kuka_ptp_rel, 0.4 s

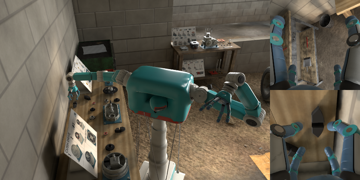R joints -40 60 54 54 67 -87 40, -29 -833 92, 1 -2 -100, -30 -95 2, 63, tips 0 -38 123, 38 0 123, 0 38 123, -38 0 123. L joints 22 77 47 133 -77 100 -71, 319 377 499, 73 -31 -61, -47 -87 -13, 126, tips 0 73 123, 73 0 123, 0 -73 123, -73 0 123. Torso joints 520. Base. Camera 1219 385 1161, -77 -37 -52, -41 91 -3

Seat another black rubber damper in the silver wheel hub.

R: PTP_REL {A1 1.35, A2 0.03, A3 -1.15, A4 -1.40, A5 -0.48, A6 0.65, A7 -0.46}
L: PTP_REL {A1 0.03, A2 0.05, A3 -0.09, A4 0.00, A5 -0.02, A6 -0.06, A7 0.03}
